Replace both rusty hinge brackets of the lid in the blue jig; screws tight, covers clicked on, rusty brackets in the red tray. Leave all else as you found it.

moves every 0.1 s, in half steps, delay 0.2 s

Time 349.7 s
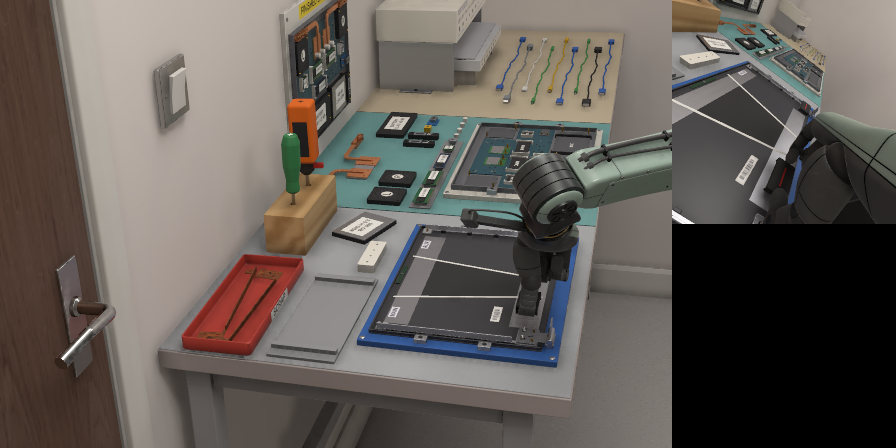C525 R561683570496600501527500596025t522526630i522585631m508554576r487552568e636615576

R489500445
R494506464
R499510482
R501508494
hold
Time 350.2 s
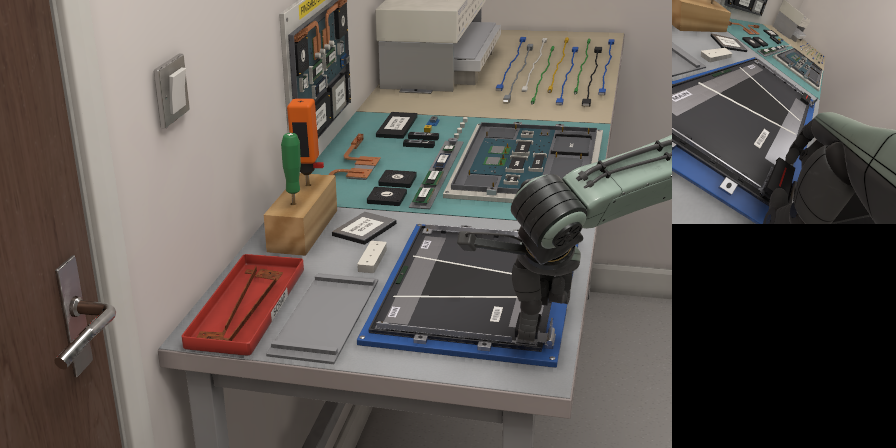C525 R559684558497600501527500596025t522526630i522585631m508554576r487552568e629613570

hold
R498504502498500502500
R496508503497500505500
R498510502496500503500
R500510502
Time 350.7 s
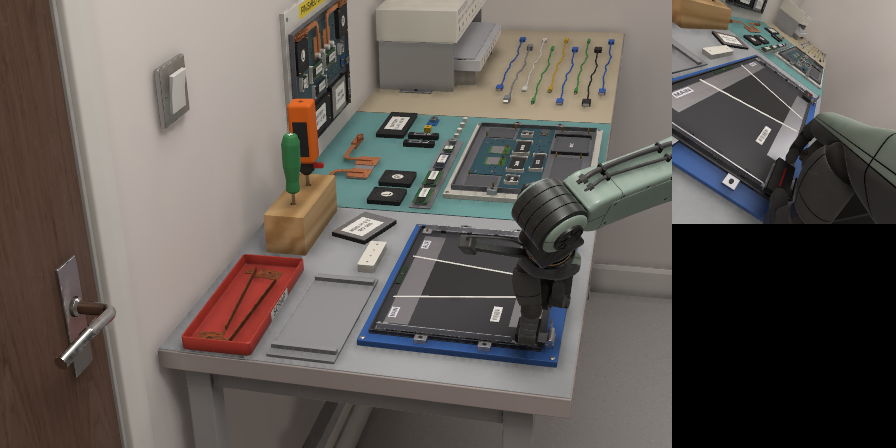C525 R558686558495600500527502596025t522526630i522585631m508554576r487552568e630614570

R500512500
R500514500
R500520500
R500526500
R498530500
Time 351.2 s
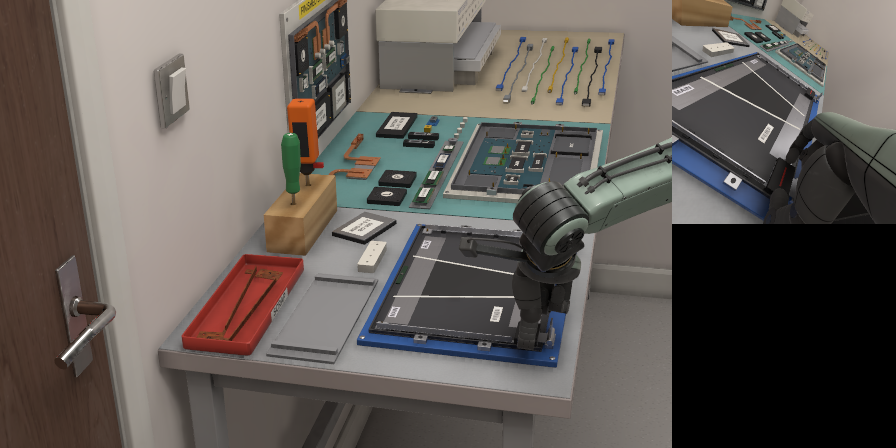C525 R558687558494600499528502596025t522525629i522586631m508554576r487552568e630613570

R498534500
hold
hold
R498530500
hold
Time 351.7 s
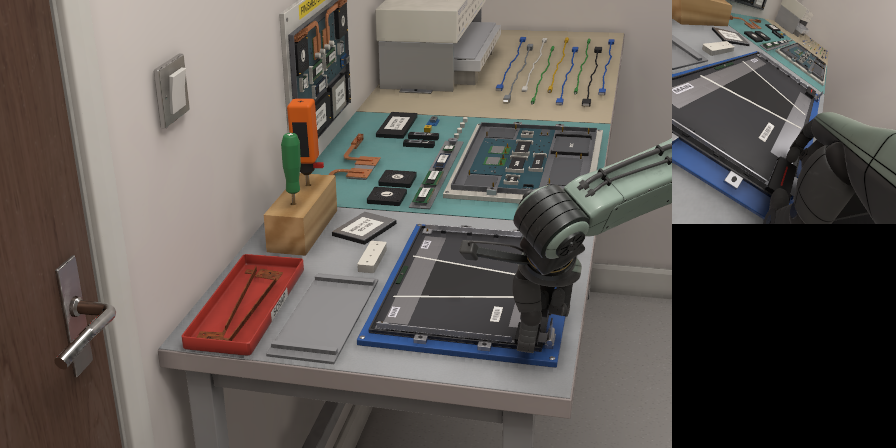C525 R558688558494600499528502596026t522525628i522586629m508554576r487552568e629613570

hold
R498524500
R498518500
R498510500
R498502500
R498498500
R498494500
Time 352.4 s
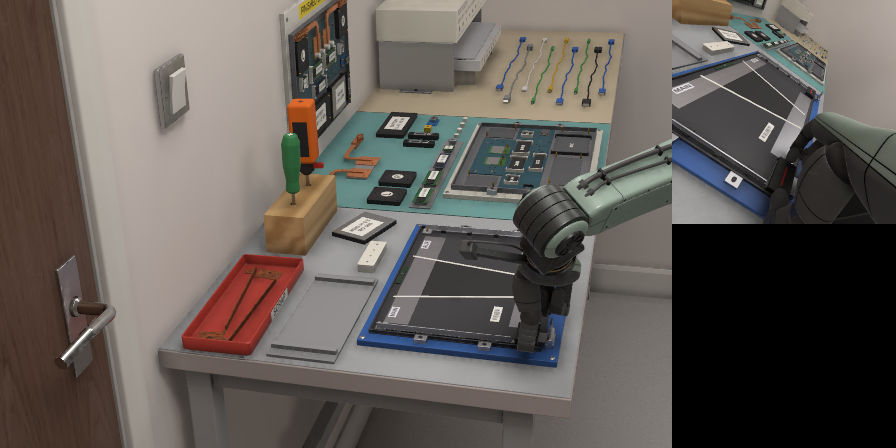C525 R558688558495600499528502596026t522525629i522586629m508554576r487552568e630614570

R498494500
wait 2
Rt501515495i502487495
Rt500500499i500499500
Rt500499500i500501500
hold
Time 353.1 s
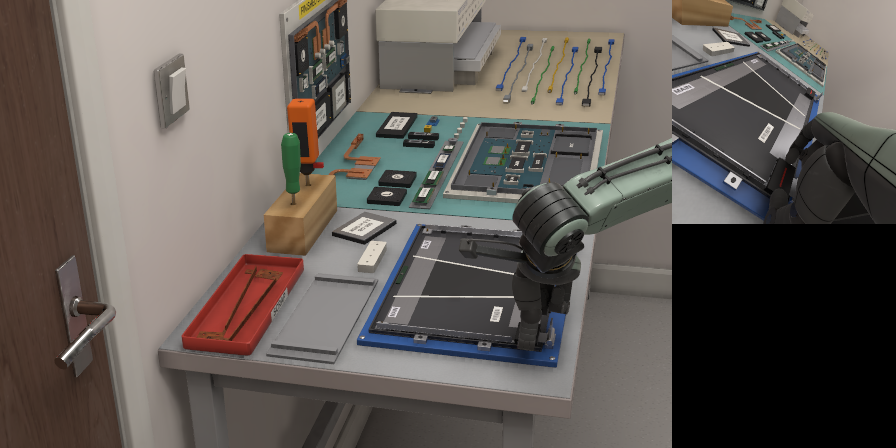C525 R558687558495600499527502596025t522525630i522585631m508554576r487552568e630614570

R500498500t500498500i500502500
Rt500497500i500503500m500499503r500499502
Rt498494504i499506503m500498508r500498506
Rt499496503m500498509r500497508
Rm500499509r500498508
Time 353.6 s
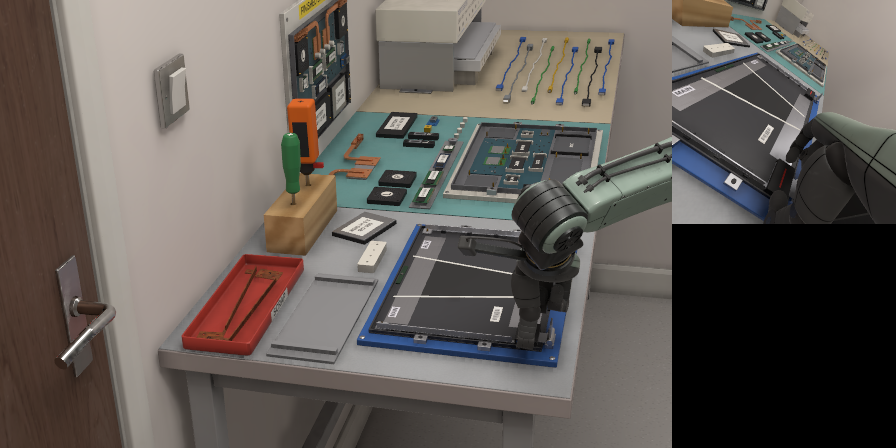C525 R558686558495600499527503596030t521522631i522589632m508553579r487550570e630614570

Rm500500506r500499506
hold
Rr500500502
Rm500500501
hold
hold
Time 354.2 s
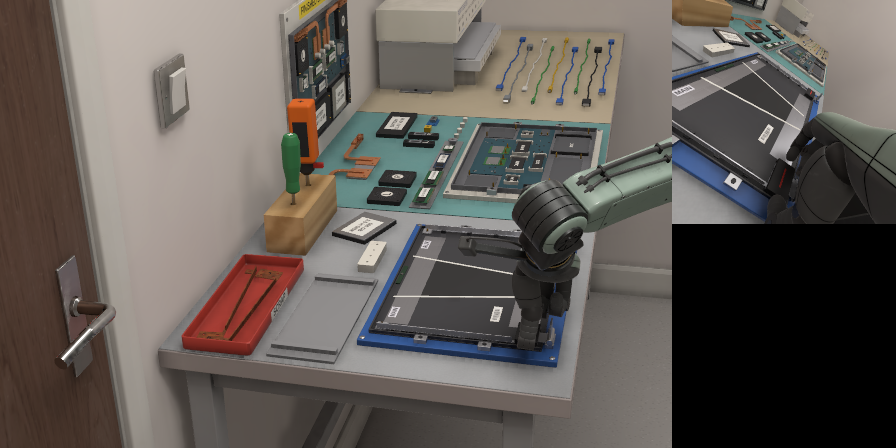C525 R558687558495600499527502596033t521520633i521592634m508552589r487548579e630614570

R500492500
R500480502
R495470509502494502500
R489466520502486502500
R483472533505476503500
R477476544507470505500
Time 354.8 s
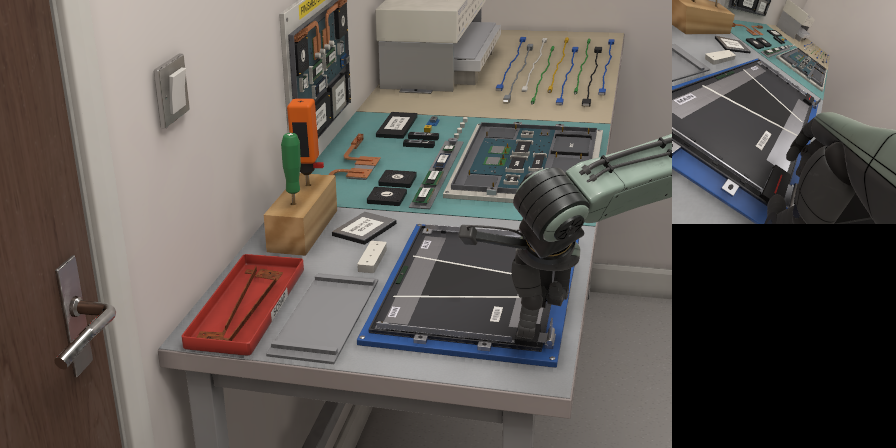C525 R557681560494600499522502597033t521520633i521592634m508552589r487548579e632614572

R475480548509466505500
R475480548509466505500
R477480548509466505500
R475480548509466507500
R475480548509466507500
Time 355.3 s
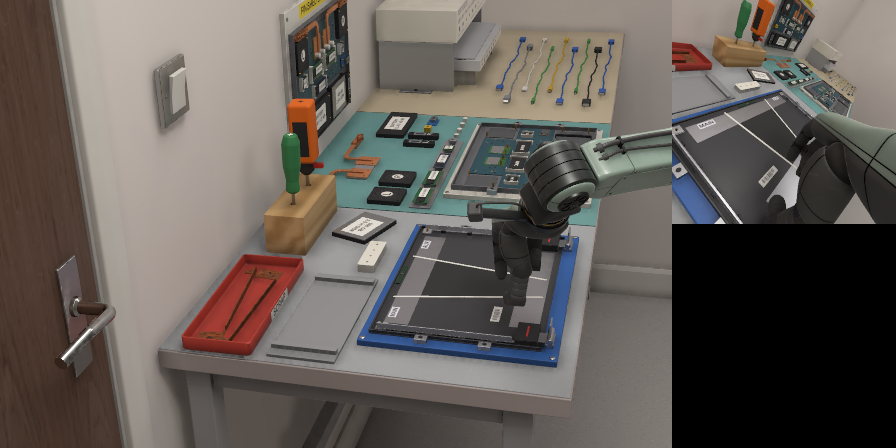C525 R550675573490599503492496600033t521520633i521592634m508552589r487548579e640616578

R475480548509466507500
R475480548507466507500
R475480548507466507500
R475480548509466505500
R475480548509466505500
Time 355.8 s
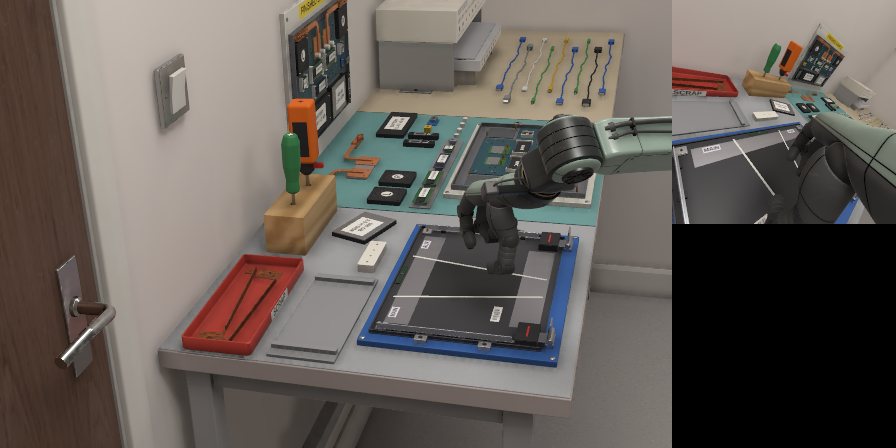C525 R543669586484599506461488591033t521520633i521592634m508552589r487548579e650618583

R473480549507466507500
R475482548507468507500
R477482546507468507500
R478484542507470505500
R483486531505478505500
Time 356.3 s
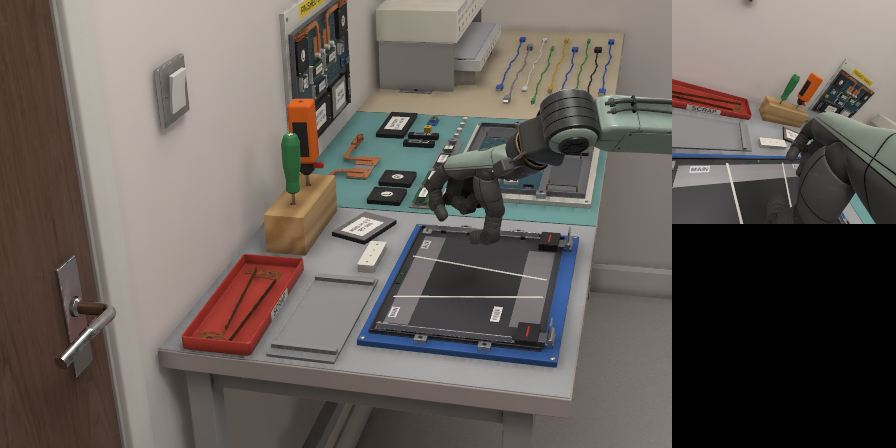C525 R536664600478597507435480573033t521520633i521592634m508552589r487548579e657618585

R489492520503486504500
R496496511
hold
R500500500500500502500
hold
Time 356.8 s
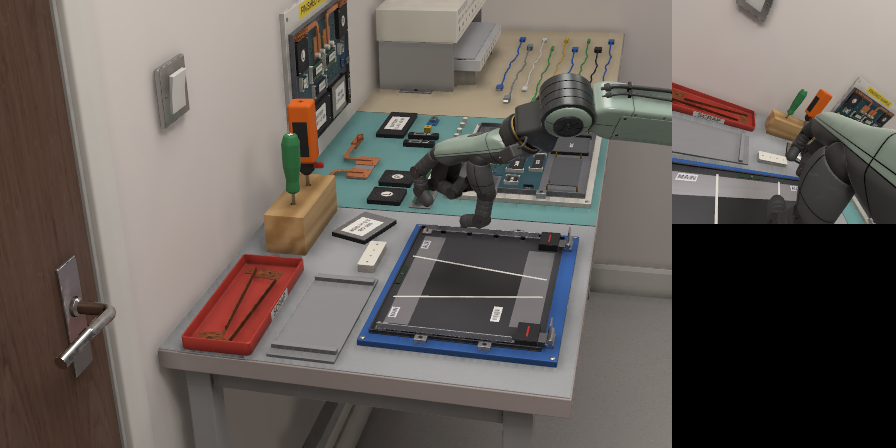C525 R533661605475597507427477565033t521520633i521592634m508552589r487548579e658618585

hold
hold
hold
hold
hold
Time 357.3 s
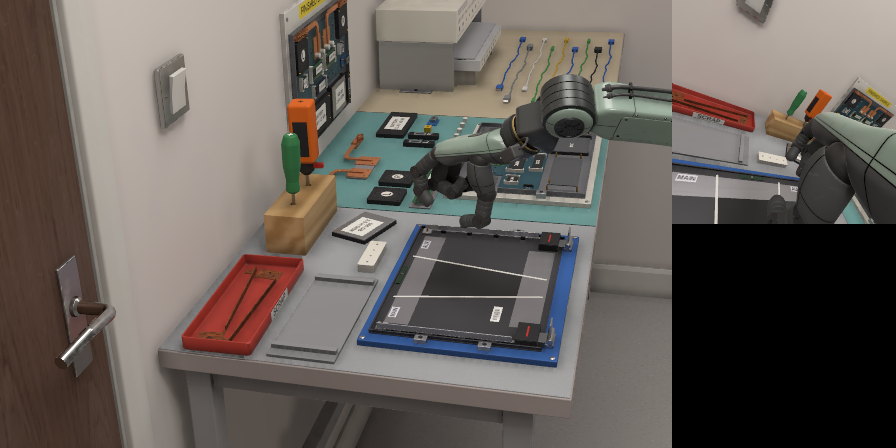C525 R533661605475597507427477564033t521520633i521592634m508552589r487548579e659618585

hold
hold
hold
hold
hold
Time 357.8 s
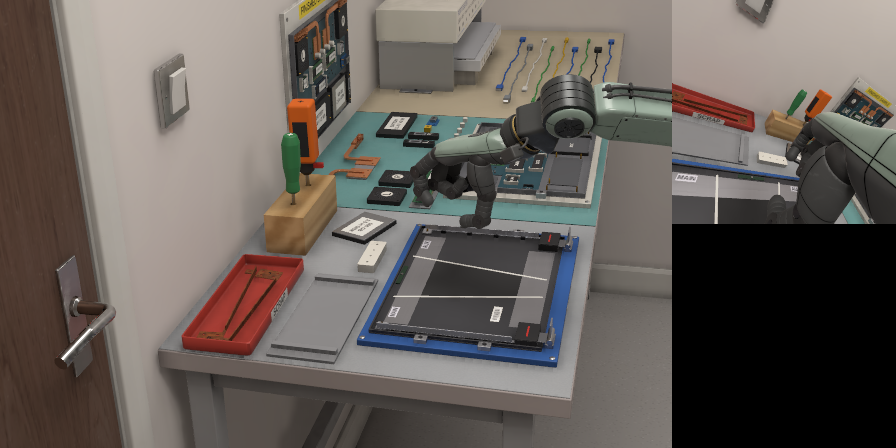C525 R533661605475597507427477564033t521520633i521592634m508552589r487548579e659618585

done
